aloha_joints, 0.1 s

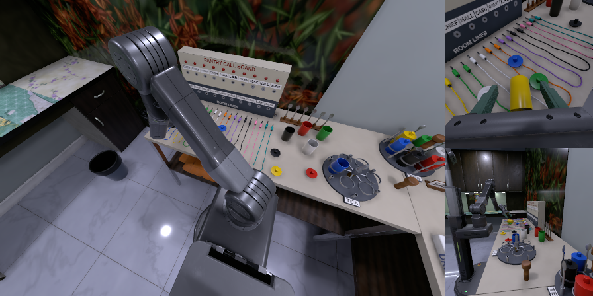R joints -73 54 95 -47 70 151, 371 350 94, 56 -55 -63, -70 -71 0, 78. Torso joints 469. Base. Camera -103 29 699, 53 21 -82, 37 -93 0
[-1.279, 0.940, 1.651, -0.825, 1.219, 2.629, 0.71, 0.469, 0.000, 0.000, 0.000]

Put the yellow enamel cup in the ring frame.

[-1.278, 0.992, 1.654, -0.845, 1.174, 2.671, 0.71, 0.469, 0.000, 0.000, 0.000]
